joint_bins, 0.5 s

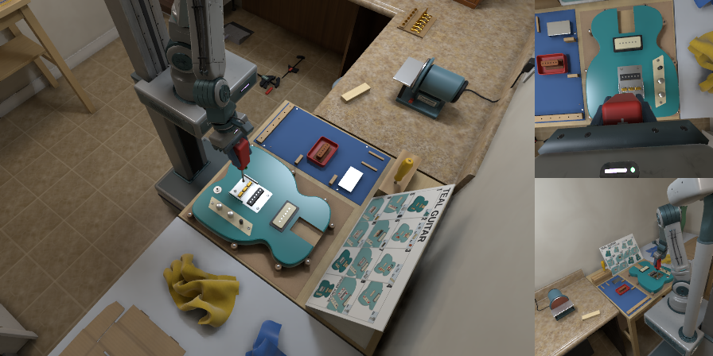R joints -27 13 -65 136 49 32 -77, 400 -172 204, 33 1 -95, 0 -100 -2, 42. Torso joints 608. Base. Camera 748 -555 988, -28 41 -87, 82 58 1

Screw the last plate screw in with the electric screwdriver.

129 129 130 128 130 127 126 74 128 128 128 128
